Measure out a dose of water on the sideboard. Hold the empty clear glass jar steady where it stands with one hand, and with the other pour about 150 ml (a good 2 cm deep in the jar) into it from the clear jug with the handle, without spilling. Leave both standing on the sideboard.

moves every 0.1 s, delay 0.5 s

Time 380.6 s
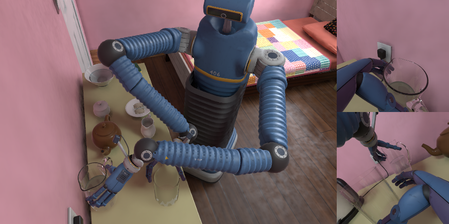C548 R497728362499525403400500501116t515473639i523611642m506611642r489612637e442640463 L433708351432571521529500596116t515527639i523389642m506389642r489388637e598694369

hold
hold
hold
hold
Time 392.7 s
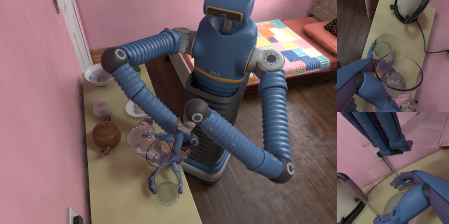C548 R498730352499524403400499500090t516493643i523596642m506598642r489599637e445646458 L481690378407536506468412536095t505506643i526399642m508394641r491393637e616725373

hold
hold
hold
hold
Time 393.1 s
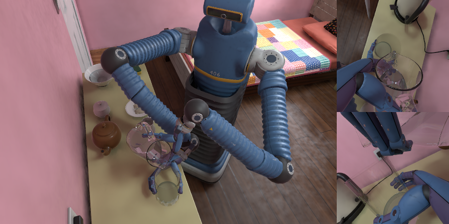C548 R498730352499524403400499500090t516493643i523596642m506598642r489599637e445646458 L481690378407536506468412536095t505506643i526399642m508394641r491393637e616725373

hold
hold
L496495502500503500500
L491495503497506498500
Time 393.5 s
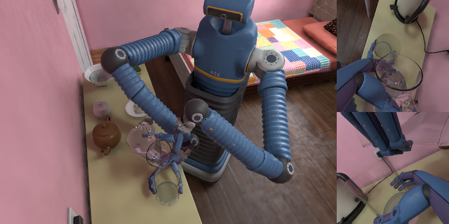C548 R498730352499524403400499500090t515493643i523596642m506598642r489599637e445646458 L481690378407536506468412536095t505506643i526399642m508394641r491393637e616725373

L486495504494508497500
L484494503492510496500
L483495502491512496500
L482494501491512496500
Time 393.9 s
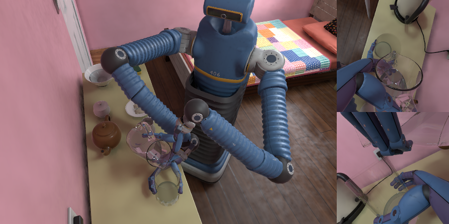C548 R498730352499524403400499500090t515493643i523596642m506598642r489599637e445646458 L481690378407536506468413537095t505506643i526399642m508394641r491393637e616725373

L482496501491512496500
L481495499490512497500
L481496497490511498500
L482496497490511498500
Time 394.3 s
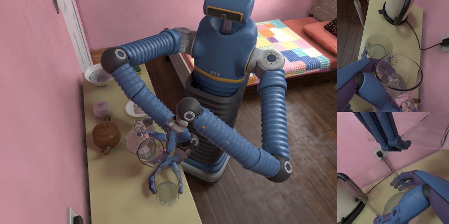C548 R498730352500524403400499500090t515493643i523596642m506598642r489599637e445646458 L475690379411543513469420552095t505506643i525399642m507394641r491393637e612721372

L482497496490512498500t509462501m499524499e492488499
L482497494489512499500
L482497493489512500500
L482499492489512500500
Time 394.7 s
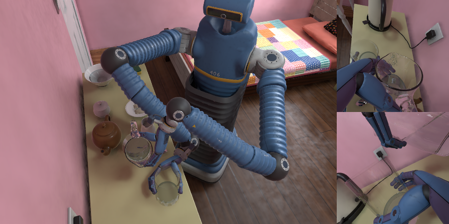C548 R498730352499524403400499500090t515493643i523596642m506598642r489599637e445646458 L467691378417552520475433570095t505507643i525400642m507394642r490393637e606715371

L483499490490512500500
L484498488489512501500
L484499486489511502500
L484501485489511502500e496497500
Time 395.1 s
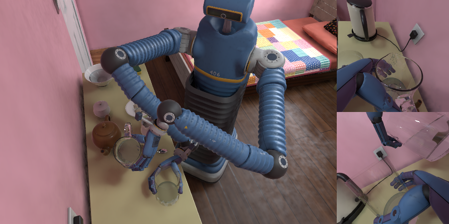C548 R498730352499524403400500500090t515493643i523596642m506598642r489599637e445645458 L459692376422558525487447584095t505507643i525400642m507395642r490394637e603709370

L485502484489512502500
L486503482489512503500
L487506481490513503500
L488508479491513504500
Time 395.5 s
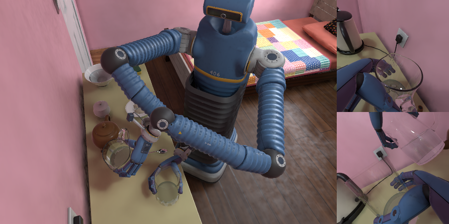C548 R498730352499524403400500500090t515493643i523596642m506598642r489599637e445646458 L451694372427562528504463593095t505508643i525401642m507395642r490394637e601708371

L490511479492511504500t508460501i498532497m500521498r500505500e499507502
L492513481494509503500e499507502
L495513487497506502500e498507502
L498513494499503501500
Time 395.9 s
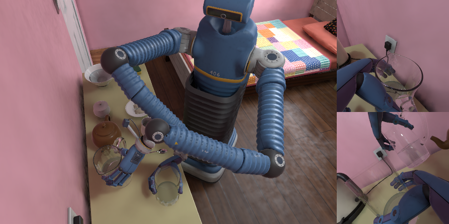C548 R498730352499524403400500500090t515493643i523596642m506598642r489599637e445646458 L444698365430565530522480596095t505508643i524401642m506396642r490395637e600708371

L500508499
L501503501t508459502i498531497m500520499r501506501
L502498501
L502496501499500499500
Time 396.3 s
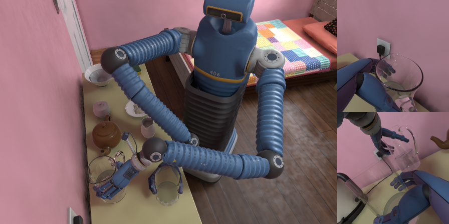C548 R498730352499524403400499500090t515493643i523596642m506598642r489599637e445645458 L439705356432565534537491592095t505509643i524402642m506396642r490395637e600711371

hold
hold
hold
L501499501499500499500t505475503i498518500m500512500r500503500
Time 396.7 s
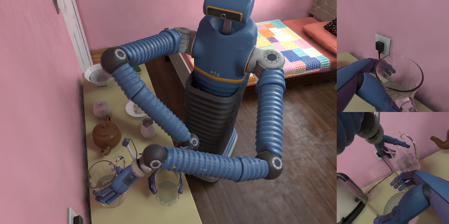C548 R498730352499524403400500500090t515493643i523596642m506598642r489599637e445645458 L439710355432565534539492592095t505509643i525402642m507397642r490396637e601714372

L501499500t501496501i500503500m500502500r500501500
L502499500t500500498i500499500m500499500r500499500
L502498499
L503498499t501499499i500499500m500499500r500499500
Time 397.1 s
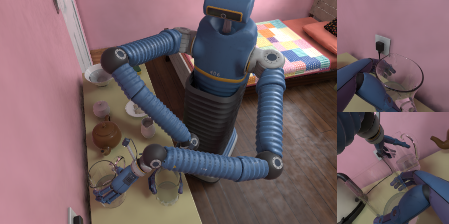C548 R498730352499524403400500500090t515493643i523596642m506598642r489599637e445646458 L439710355432565534539493592095t505510643i525402643m507397642r490396637e601714372

Lt500499500i500499500m500498500r500498500
L502498499t500503501i500496500m500496500r500495500
L502494498t504509500i499492500m499494500r500494500
L506490496t509513498i499490500r499496500
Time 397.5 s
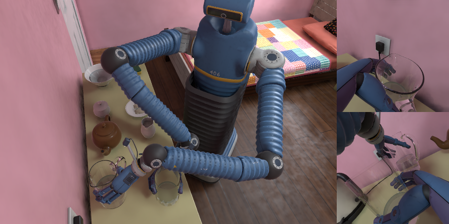C548 R498730352500524403400500500090t515493643i523596642m506598642r489599637e445646458 L439711355432566533539494592099t504512641i525401643m507396642r490395637e601714372

L511486494t510512497i499493500
L516481492t510508497
L519478491t507504498i499499499
L520478491t501499501i499500500e513489495
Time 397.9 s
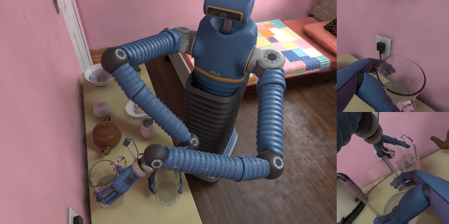C548 R498730352500524403400500500090t515493643i523596642m506598642r489599637e445646458 L440710354433566533539494592105t505515641i525398643m507393642r490391638e602714372

L520478491
L523473489t498497501
L528466487t498499501
L530462485
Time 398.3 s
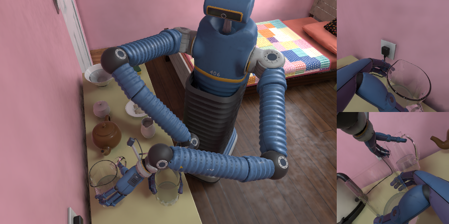C548 R498730352499524403400499500090t515493643i523596642m506598642r489599637e445646458 L445704351433566533539494592116t516530637i524389643m506389642r489389638e605712371

L529462485
L527461485499500500500e515481496
L527461484498499500500
L528461484
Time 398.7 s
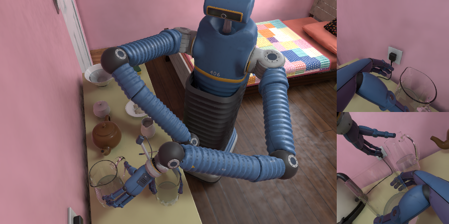C548 R498730352500524403400500500090t515493643i523596642m506598642r489599637e445646458 L454694346433566533539494592116t516528638i523389643m506389642r489389638e611707368

L528463484499499500500
L528463482498498500500
L529464481497498501500e514483498
L531467480
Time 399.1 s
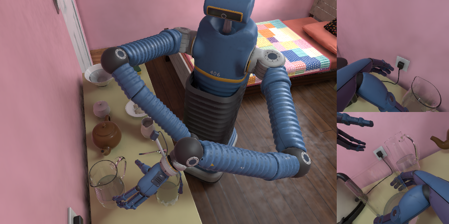C548 R498730352500524403400499500090t515493643i523596642m506598642r489599637e445646458 L467679339432566532539494592116t515527639i523389643m506389642r489389638e619699366

L532469479498499501500
L530475480498498500500
L527480482
L521486486
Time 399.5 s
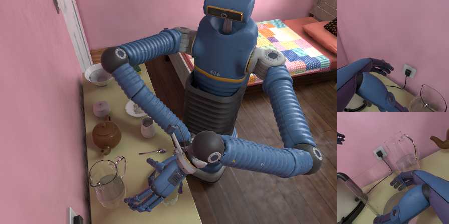C548 R498730352500524403400499500090t515493643i523596642m506598642r489599637e445646458 L478664331431567529536497593116t515527639i523389643m506389642r489389638e626692365

L516491490
L508495495
hold
hold
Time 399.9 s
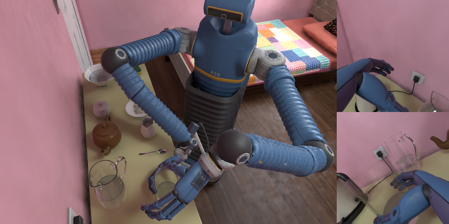C548 R498730352499524403400499500090t515493643i523596642m506598642r489599637e445646459 L491653321430567526535500594116t515527639i523389643m506389642r489389638e633686365

hold
R500492501 L500498502
R500485501
R500474501
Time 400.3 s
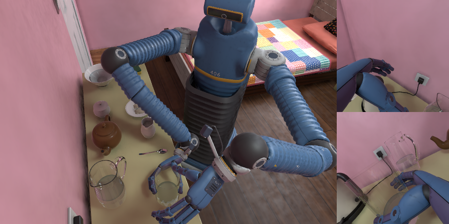C548 R498730352500524403400499500090t515493643i523596642m506598642r489599637e445646459 L497651317430567526534500594116t515527639i523389643m506389642r489389638e636685365

R500467502500500499500e499482508
R499459503500500495500e493480514
R496454502500500492500e488481519
R492455501500500488500t504537499m501485498r501490501e482486523
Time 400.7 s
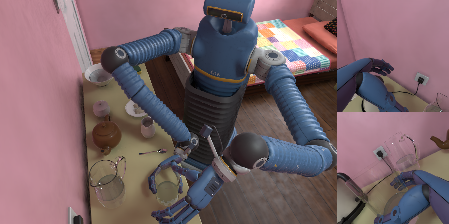C548 R498729352500524403400500500090t514493643i522596642m505598642r489599637e445645459 L497651317430567526534500594116t515527639i523389643m506389642r489389638e637685365

R489460501500500485500e477493525
R487464501500499483500e475498526
R485469501500499482500e475500526
R484474501500500482500
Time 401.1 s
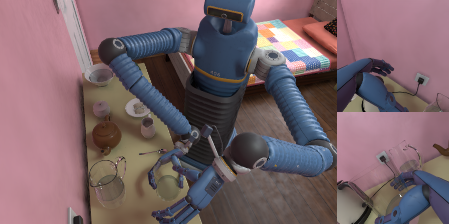C548 R498716352500524403400504501088t513493643i522595642m505597643r489599637e443638463 L497650317430567526534500594116t515527639i523389643m506389642r489389638e637685365

R484477501500500482500
R484480501500500483500
R484481501500500483500
R483482501500500483500
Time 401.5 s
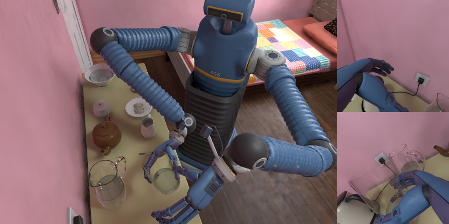C548 R494701352506523403404526500088t514494643i522596642m506597643r489600638e434633475 L497651317430567526534500594116t515527639i523389643m506389642r489389638e637685365

R482484502500499482500t504536499i499470498m500484498e482511520
R482485502500499482500
R482486501500500482500
R482487501500500483500
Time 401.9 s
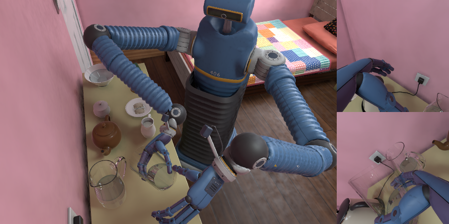C548 R488692352511521403414550501088t514494643i522596642m506597643r489600638e424635485 L497651317430567526534500594116t515527639i523389643m506389642r489389638e637685365

R482488501500500483500
R483489501500499485500
R486491501501499486500e491509511
R488493502501500488500e493507509
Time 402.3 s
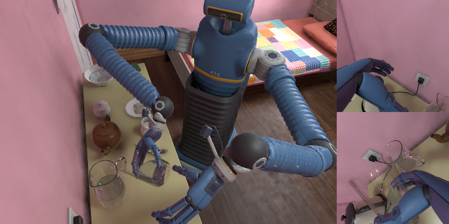C548 R481686352517517403430571500088t515494643i523596643m506597643r489599638e416638495 L497651317430567526534500594116t515527639i523389643m506389642r489389638e637685365

R490492502500500491500e495507506
R493497502500500494500e496509503
R496497501500500496500e497506502
R498497501500500498500e499504499
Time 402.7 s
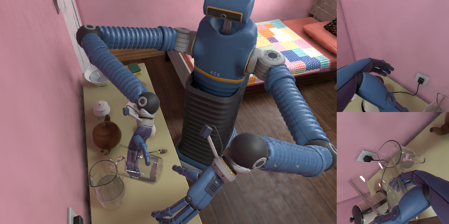C548 R474683352520512403448586500088t516494643i523596643m506597643r489599638e410644502 L497651317430567526534500594116t515527639i523389643m506389642r489389638e637685365

Rt501541498i499473497m500485498r500494500e500502498
hold
hold
hold
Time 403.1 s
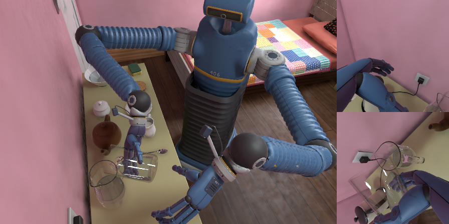C548 R470681352522510403459591500088t516494643i523596643m506597643r489599638e407646506 L497651317430567526534500594116t515527639i523389643m506389642r489389638e637685365

R500497501
hold
R501496502
hold
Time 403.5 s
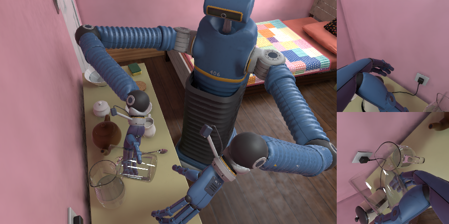C548 R470681352522509403461592500088t515495643i523597642m506598642r489601637e407646507 L497650317430567526534500594116t515527639i523389643m506389642r489389638e637685365

Rt503539498i499471498m500483498
hold
hold
hold
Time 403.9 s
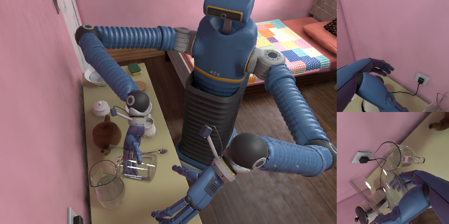C548 R470681352522510403461592500087t514495643i523597642m506599642r489601637e407646507 L497651317430567526534500594116t515527639i523389643m506389642r489389638e637685365

hold
hold
hold
Rt504539498
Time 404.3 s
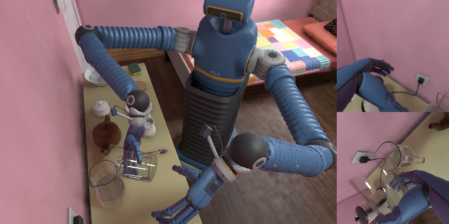C548 R470681352522510403461592500087t515495643i523597642m506598642r489601637e407646507 L497651317430567526534500594116t515527639i523389643m506389642r489389638e637685365

hold
R500496501500499498500
R499495500501499496500
R498494499501499494500
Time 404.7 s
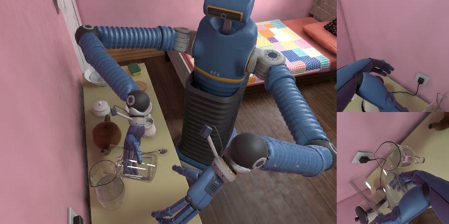C548 R470681352522510403461592500087t515495643i523597642m506598642r489601637e407646507 L497651317430567526534500594116t515527639i523389643m506389642r489389638e637685365

R497493499501498493500t501539498i499472498m500484498
R497494500500498493500
R497494501500499494500
R498494501500500495500
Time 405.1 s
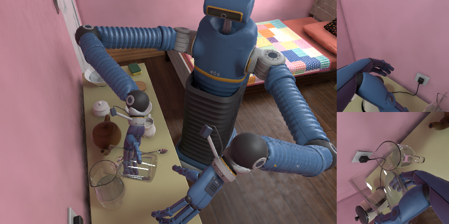C548 R470681352523509403462593500087t516495643i523597642m506598642r489601637e407646507 L497651317430567526534500594116t515527639i523389643m506389642r489389638e637685365

R498493501500500495500
R499493501500500495500
R499494502500500496500
R499495502500500498500
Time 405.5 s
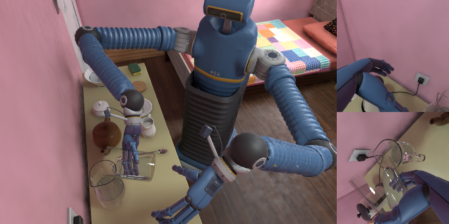C548 R469679351525508404472596500087t515495643i523597642m506599642r489601637e406648508 L497651317430567526534500594116t515527639i523389643m506389642r489389638e637685365

R499496501500500498500
R500496501
hold
hold
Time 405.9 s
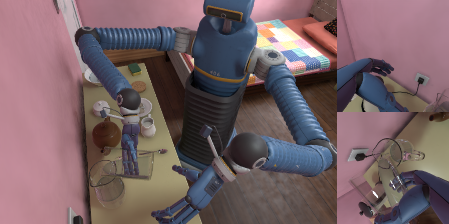C548 R468677351526506404479598500087t515495643i523597642m506599642r489601637e405650509 L497651317430567526534500594116t515527639i523389643m506389642r489389638e637685365

hold
hold
hold
hold
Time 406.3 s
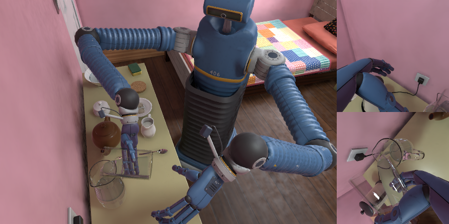C548 R468677351526505404481598500087t515495643i523597642m506599642r489601637e405651510 L497651317430567526534500594116t515527639i523389643m506389642r489389638e637685365

hold
R502501501500500505500
R504504501500500510500e505494492
R506504502500500512500e507491490
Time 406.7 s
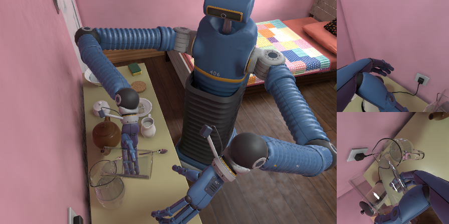C548 R468677351526505404481598500087t515495643i523597642m506599642r489601637e405650510 L497651317430567526534500594116t515527639i523389643m506389642r489389638e637685365

R507502502500500511500e507492490
R505499501500500507500
hold
hold
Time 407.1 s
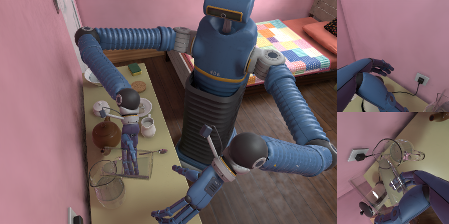C548 R468678351526506404477597500087t515495643i523597642m506599642r489601637e405650509 L497651317430567526534500594116t515527639i523389643m506389642r489389638e637685365

R500497502
hold
hold
hold
